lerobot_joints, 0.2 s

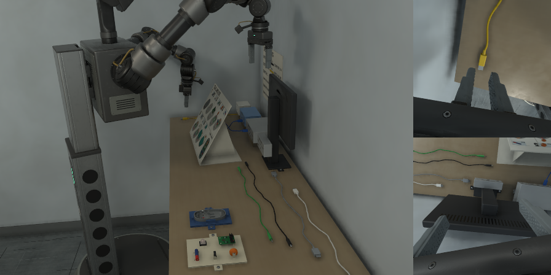R joints 139 20 -135 79 -77 49 137, 565 -284 455, 0 0 -100, 0 100 0, 110. L joints 98 45 -127 79 -67 9 -74, 536 476 97, -7 10 -99, -31 -95 -7, 23. Torso joints 729. Base. Camera -257 -1609 755, 37 85 -37, 91 -42 -4
{"right_j1.pos": 139.1, "right_j2.pos": 19.7, "right_j3.pos": -135.0, "right_j4.pos": 79.5, "right_j5.pos": -77.2, "right_j6.pos": 48.7, "right_j7.pos": 136.5, "right_grip.pos": 100, "left_j1.pos": 98.3, "left_j2.pos": 44.9, "left_j3.pos": -127.3, "left_j4.pos": 79.3, "left_j5.pos": -66.8, "left_j6.pos": 8.9, "left_j7.pos": -73.8, "left_grip.pos": 21, "t1.pos": 729.2, "forward.pos": 0.0, "left.pos": 0.0, "turn_left.pos": 0.0}

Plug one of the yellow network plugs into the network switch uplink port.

{"right_j1.pos": 139.0, "right_j2.pos": 19.6, "right_j3.pos": -135.0, "right_j4.pos": 79.3, "right_j5.pos": -77.2, "right_j6.pos": 48.8, "right_j7.pos": 136.4, "right_grip.pos": 100, "left_j1.pos": 95.2, "left_j2.pos": 44.3, "left_j3.pos": -127.2, "left_j4.pos": 76.9, "left_j5.pos": -64.9, "left_j6.pos": 9.0, "left_j7.pos": -73.9, "left_grip.pos": 21, "t1.pos": 729.2, "forward.pos": 0.0, "left.pos": 0.0, "turn_left.pos": 0.0}
